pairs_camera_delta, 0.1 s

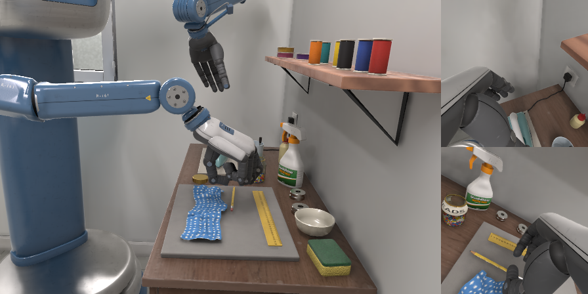R 34 101 876, 2 92 40, 100 1 -9, 8, tips 24 45 154, 25 88 157, 9 61 105, -14 57 94, -30 56 85. L 15 -217 1184, 36 92 15, 1 15 -99, 136, tips 21 15 175, 30 -148 177, 6 -149 178, -18 -150 173, -40 -147 146. Camera 401, 4 -96 -28

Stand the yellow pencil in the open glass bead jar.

R: position x=+0 y=+2 z=+1 rotation rx=+0.1 ry=+0.0 rz=+0.1 grip=+1 thumb thumb_x=+0 thumb_y=+0 thumb_z=+0 index index_x=+0 index_y=-1 index_z=+0 middle middle_x=+0 middle_y=+0 middle_z=+0 ring ring_x=+0 ring_y=+0 ring_z=+0 little little_x=+0 little_y=+0 little_z=+0 | L: position x=+0 y=+0 z=+0 rotation rx=+0.0 ry=+0.0 rz=-0.1
